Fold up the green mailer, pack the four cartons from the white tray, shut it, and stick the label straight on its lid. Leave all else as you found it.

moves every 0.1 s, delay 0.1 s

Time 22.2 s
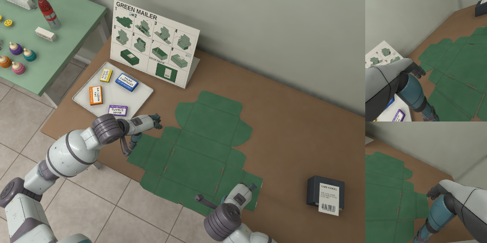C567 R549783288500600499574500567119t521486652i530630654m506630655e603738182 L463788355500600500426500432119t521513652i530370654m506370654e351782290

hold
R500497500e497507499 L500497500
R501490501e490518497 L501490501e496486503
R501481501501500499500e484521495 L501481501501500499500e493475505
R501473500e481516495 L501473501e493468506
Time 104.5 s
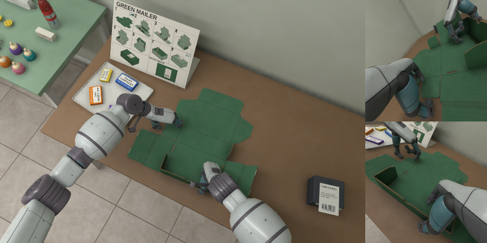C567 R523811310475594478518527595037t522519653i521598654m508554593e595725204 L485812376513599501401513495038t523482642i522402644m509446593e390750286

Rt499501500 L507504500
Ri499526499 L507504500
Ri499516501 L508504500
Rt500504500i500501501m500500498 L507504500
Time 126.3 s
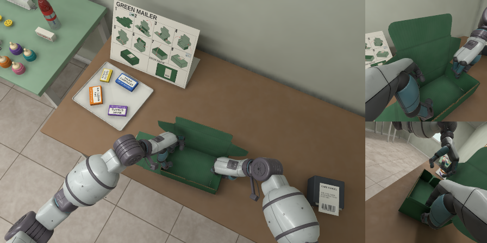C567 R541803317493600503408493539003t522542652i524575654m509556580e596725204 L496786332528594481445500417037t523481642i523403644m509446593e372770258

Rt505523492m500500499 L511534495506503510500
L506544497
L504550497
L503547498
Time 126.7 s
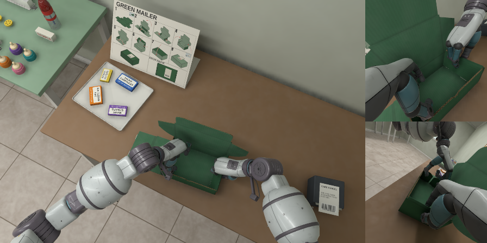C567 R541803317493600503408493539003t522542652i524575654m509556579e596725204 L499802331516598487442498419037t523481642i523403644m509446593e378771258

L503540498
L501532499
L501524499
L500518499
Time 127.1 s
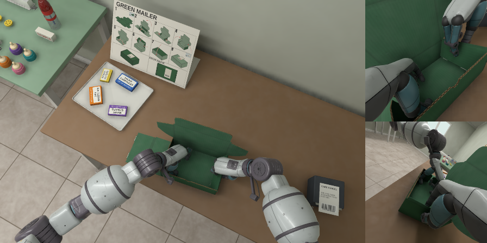C567 R541803317493600503408493539003t522542652i524575654m509556579e596725204 L500814331516598487442499419037t523482641i523403643m509446593e380773254

L499518498
hold
L500518499t499500501
Li499500501
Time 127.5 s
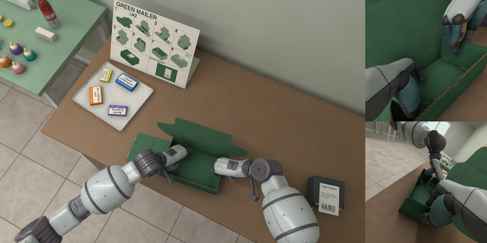C567 R541803317493600503408493539003t522542652i524575654m509556579e595725204 L500814331516598486442498419037t523482641i523403642m509446593e380773255

Lt499500502
R500503502501499502500
R501506503502498506500 Li499499502
R501508503503498509500
R500509504504499511500 Li499499502
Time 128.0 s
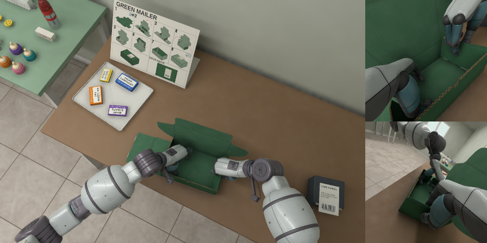C567 R542803317488599505408488538002t522542652i524575654m509556579e594727203 L500814331516598486441498419037t523482641i523403643m509446593e380773255

R498510504504500509500t502523492 L500518499500499500500i499499502
R497513504 Lt499500502
R495515505 L500518499
R494517505 Li499499502
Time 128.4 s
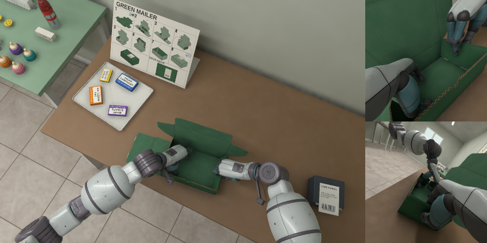C567 R542804317480597509410478537001t522544651i524575654m509556579e593730200 L500814331516598487442498419037t522481641i523402643m509446593e380773255

R494519505499499500500 Lt499500502
R494521505498499498500
R494521505498500496500
R494523505498500496500 Lt500501502i499500502
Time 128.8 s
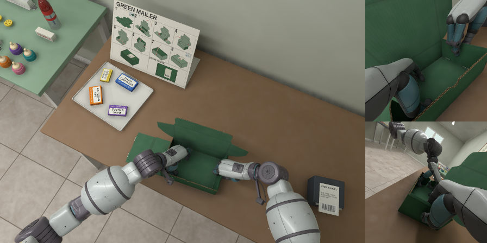C567 R542805317482598508409480537000t522544651i525571653m509556578e593730202 L500814331516598487442499419036t522481642i523402643m509446593e380773254

R495524504497499494500 Lt500501503i499500502
R496525504495499492500
R496525504493500489500e497493517 Lt500502502
R495527504491500485500e496491522
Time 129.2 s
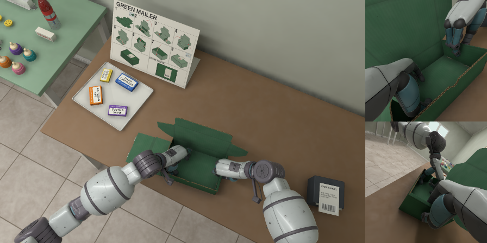C567 R542806317492600505408491538000t522544651i525567652m509556575e594726205 L500813331516598487442499419036t522480642i522401644m509446593e380773254

R494528504491500483500e494491525 Lt500503502i499501501
R495529504491500484500
R497528503491500484500i502488495 Lt500503502
R497528502491499484500 Li499501501
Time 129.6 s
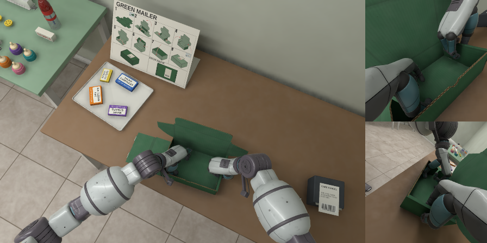C567 R541808318515599496409516538000t522540653i526563650m509556574e592721215 L500814331516598487442499419036t522480642i522402644m509446593e380774254

R499526501493499488500 Lt500504502
R501519501496500495500
hold
Li499500501
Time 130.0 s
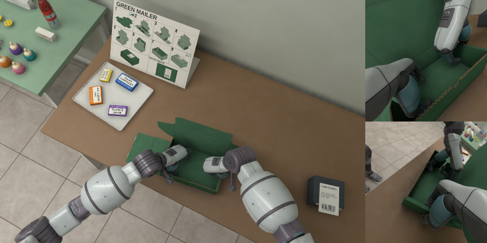C567 R541812318528595489412530537000t521539653i526562649m509556578e590721219 L500814331516598487442499419037t523482642i523403644m509446593e380774255

Li499500500
R502511501499499501500t502519494i501493497 Lt500502501
R503507500501499505500t500506499i500498500 Li499499500
R504502499504500510500t500499500i500501500
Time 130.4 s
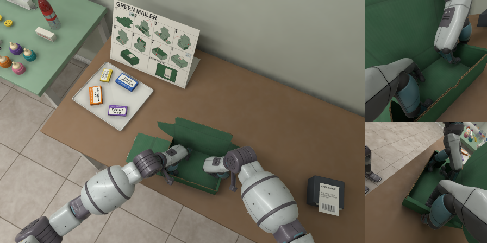C567 R541812318527596489412529536000t521539653i526562649m509556578e590721219 L500814331516598487442499419037t523482642i523403644m509446593e380774255

R505498499505500513500
R506494499505500514500i500501500 Li499499501
R507489500506500514500t501501499i500501500 Lt499501501
R508485499505501513500t500500499i499503500m500499498e509500480 L498513498i499498501
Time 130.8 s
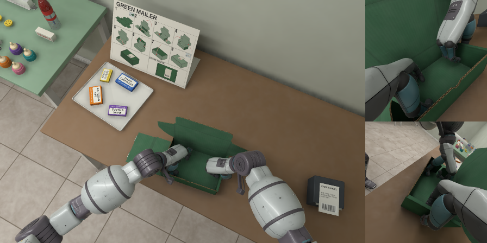C567 R540810318513599495408514537005t521535653i526564650m509557581e592723213 L500814331516598487442498419037t524482642i523404643m509446593e380774255

R507475498504501511500t500496499i498512503m500498500 L497493498t497500501
R505467498503500509500t501492499i497519504m500495506 L497469499500498500500
R500463498502500508500t501489500i497522504m500499506 L497448501
R498465499502503507500t500490501i497520502m500500509 L493443501i500501500
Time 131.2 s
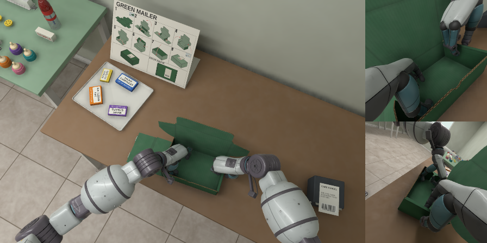C567 R542798318498600502407498538017t521528652i524579653m509553584e598720205 L500805332516598488443499418038t522482642i522402644m509446593e379772257

R494481499499513506500t500492501i499515501e508494488 L485452502500502501500t500499500
R491495501496523505500i499508500m500500506 L477461507501506501500
R489501502494529504500 L465480513505514501500t501500499
R488501503495531504500 L454497517509522500500
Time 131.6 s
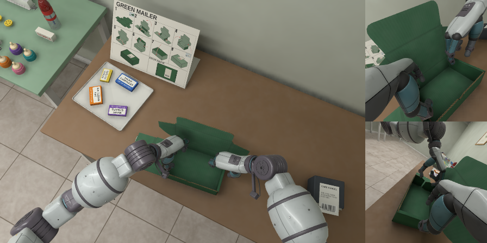C567 R540789318492600501418492556036t521519653i522597654m509554592e601718200 L494786333515598490439501421037t522481642i522402644m509446593e372767263

R487500502495532504500 L446507520511526500500
R487500502495531504500 L445507520511527499500
R488500502495531504500 L446507520511527499500
R489501502496531504500 L449512521510527500500
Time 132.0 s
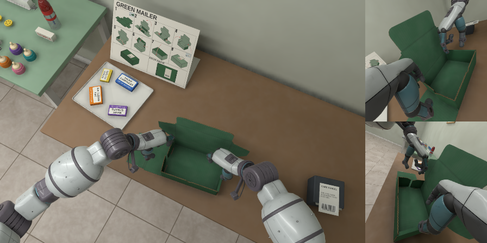C567 R535787320487599498449495586036t521519653i521597654m509554592e603717197 L474786341513599501415511448037t523481642i522402644m509446593e349755266

R488501502496531504500 L456526523506526500500
R488501502496530504500 L463540525502526499500
R489504503495529503500e490517502 L468548524499525499500
R491512503496525502500e489518504 L473547521499521500500
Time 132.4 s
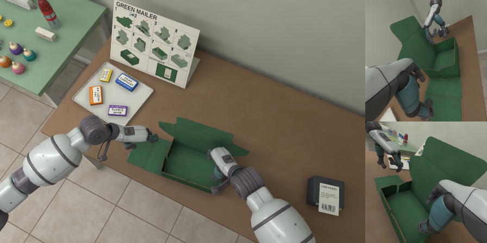C567 R530786320480598499489499599036t521519653i521597654m509554592e600722196 L457797350514599504402514483037t523481642i522402644m509446593e343748269

R493526503498515501500 L486540513499513500500
R494545500 L495535503
R496553499 L501521498
R497550500
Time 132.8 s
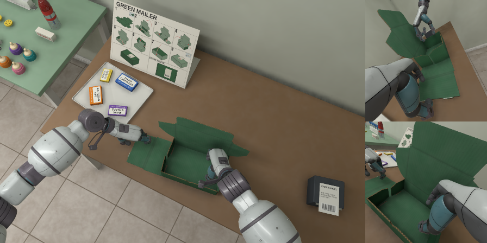C567 R528797322479598500507502600036t521519653i521597654m509554592e595730197 L452812355515599500401515499037t523481642i522402644m509446593e349751270

R498543500
R497535500e491512501 L499503499
R498527499
R500519499
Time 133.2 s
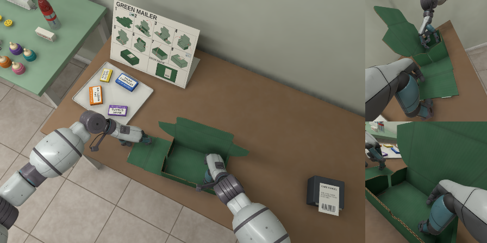C567 R527813322479598500507502600036t521519653i521597654m509554593e592735197 L452812355514599500401514499037t523481642i522402644m509446593e349750270

R500515498
Ri500501501
hold
hold
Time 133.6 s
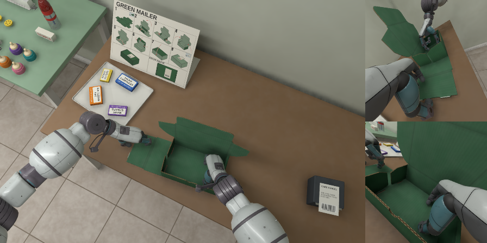C567 R527813322479598500507501600038t522518653i521597654m509554593e591735198 L451812354514599500401514499037t523481642i522402644m509446593e349751270

Rt500502500
Ri500502500
hold
Rt500503500i500502500 L500498502
L500496502
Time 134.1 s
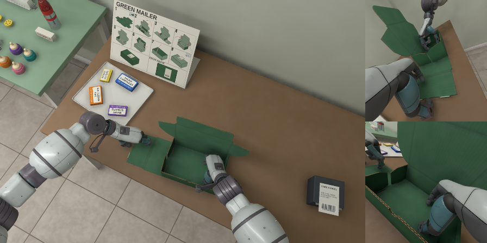C567 R527813322479598501507501600038t522518653i521597654m509554593e591735198 L451813354514599500401514499037t523481642i522402644m509446593e349751270

hold
hold
Rt499503501
hold
hold
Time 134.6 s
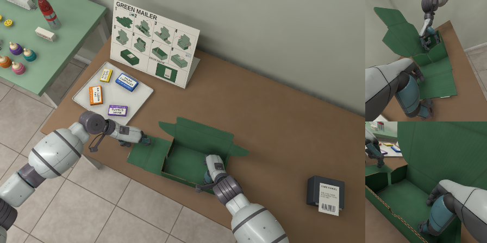C567 R527813322479598500507501600037t522518653i521597654m509554593e591735198 L451811354514599500401514499037t523481642i522402644m509446593e348750270

Ri500502501
hold
R500514498t499503500
hold
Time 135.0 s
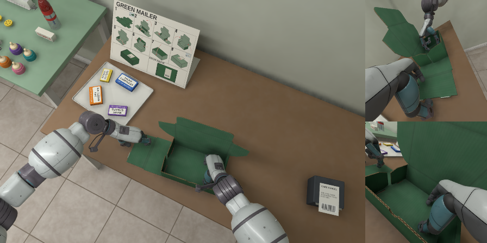C567 R527813322479598500507501600037t521519654i521597655m509554593e591735198 L451811354514599500401514499037t523481642i522402644m509446593e348750270

hold
Rt499502499 L499503500
L498506498500500501500
R500514499i499502500
hold
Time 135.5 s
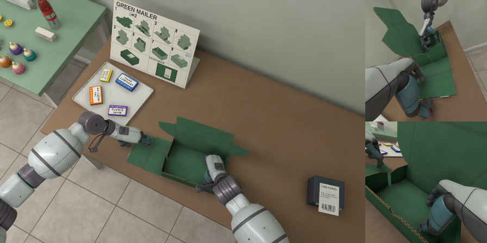C567 R527813322479598501507501600037t521518653i522597655m509554593e591736197 L451812353514599500401514499037t523481642i522402644m509446593e348750270

hold
R500514499
hold
R500515499t499504500
Ri500503500
L501504501
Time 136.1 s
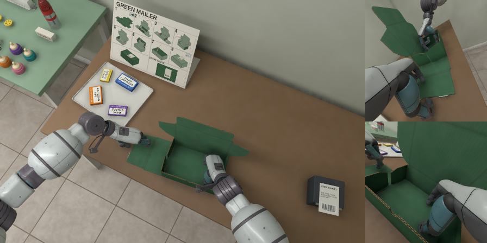C567 R527813322479598501507501600038t521518653i521597655m509554593e591736197 L451812353514599500401514499037t523481642i522402644m509446593e348750270

hold
Ri500503500
Lt500500501
Rt499505501
hold
L500504501
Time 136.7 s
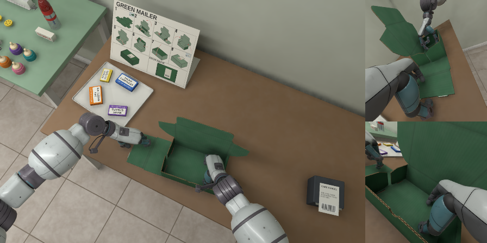C567 R527813322479598500507501600037t521518653i521598654m509554593e591735198 L451813353513599500401513499037t523481642i522402644m509446593e348750270

L500506501
Rt500504500 L501502502
L501501502
R500515499
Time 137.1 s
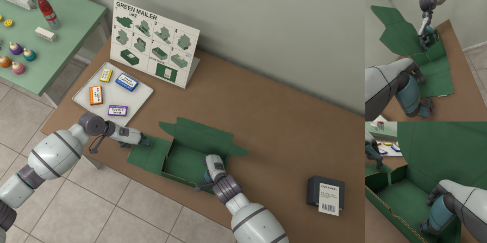C567 R527813322479598500507502600037t521519654i521598654m509554593e591735198 L451813353513599500401513499036t523481642i522402644m509446593e348750270

Lt500501500
Ri500502501
Rt500504499
hold
L502502501
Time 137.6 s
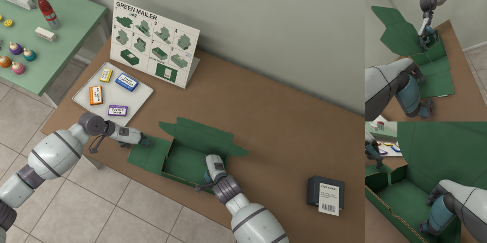C567 R527813322479598501507501600037t521518653i521597655m509554593e591736198 L451813353514599500401514499037t523481642i522402644m509446593e348751269

L504502500
L506502499
L507502499
L507502500
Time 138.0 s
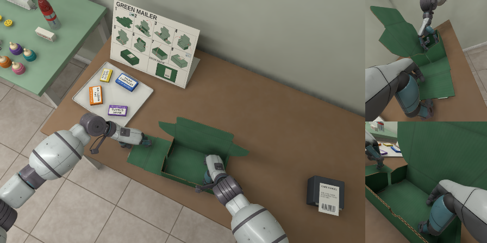C567 R527813322479598501507501600037t521518653i521597655m509554593e591736197 L452813352513599500401513499037t523482642i522402644m509446593e348751269

L506502500
L506502500
Ri500503500 L506502499
L501502502t500499500
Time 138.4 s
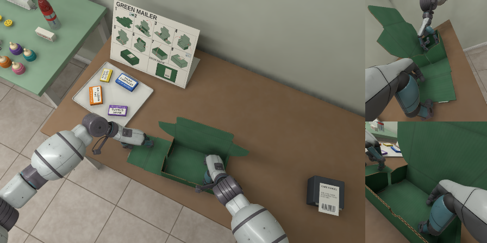C567 R527813322479598501507501600037t521518653i521597655m509554593e591736197 L454813352513599500401513499039t522483642i522402644m509446593e349751270

L499502502
Rt499505500 Lt501498499
hold
hold
hold
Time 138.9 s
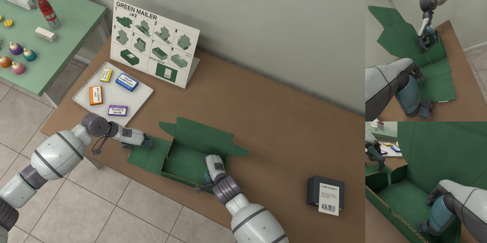C567 R527813322479598501507501600037t521518653i521597654m509554593e591736198 L454813352514599500401514499037t522482642i522402644m509446593e349751270

Rt499505501 L504503500500499500500
L507502500
L507497499t501499500
L506491500499500498500
L507483499499500496500t502496499
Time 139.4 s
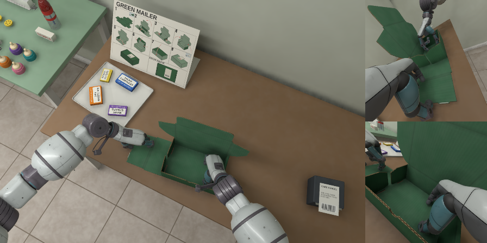C567 R527813322479598500507502600037t521519654i521598654m509554593e591735198 L454812352513599501401513498039t521484643i522402644m509446593e349751270

L508479499499500493500t503495498
Rt500505499 L509477497500499489500
L510478496500499484500t503494497
L512480495500499482500t503493497
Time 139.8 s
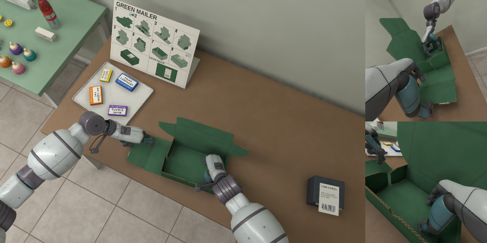C567 R527813322480598500507502600037t521518654i521597654m509554593e591735198 L456802351524597501403524498040t522484643i522402644m509446593e346752267

L514483495499499482500
Ri500502501 L516488495499499482500t503494498
L514492496499500485500
L501497502499500496500t501499501
